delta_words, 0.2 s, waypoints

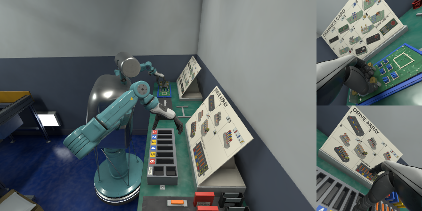R 25 460 558, 0 100 0, 98 0 -19, 96, tips 15 -12 123, 21 106 124, 4 106 125. L 10 635 1470, 6 100 1, -99 6 -16, 25, tips 15 -27 125, 25 -67 126, 6 -66 125. Base. Camera 701, -1 52 86, 100 3 0

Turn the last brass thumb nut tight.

R right 0t500500500i500500500 L right 0 ccw 26 tipright 1 open 1t500501500i499500499m500500500 B500500500
